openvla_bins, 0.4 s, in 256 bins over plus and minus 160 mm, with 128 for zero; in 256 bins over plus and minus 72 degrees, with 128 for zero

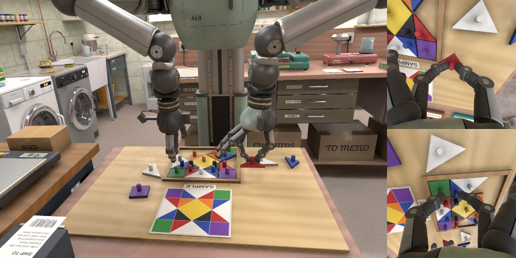R -58 73 852, 7 89 46, 10 -47 88, 23, tips 0 -21 145, 23 103 129, 0 20 147, -23 101 130. L 166 77 792, -4 93 37, 100 6 -5, 9, tips 0 15 145, 23 -95 135, 0 -12 147, -23 -95 135. Base. Camera 1243, -6 -93 -36

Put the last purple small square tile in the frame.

75 158 69 128 143 134 47 128 128 128 128 128 128 128 128 128 128 128 128 60 114 175 130 159 140 0 128 128 128 128 128 128 128 128 128 128 128 128 128 128 128
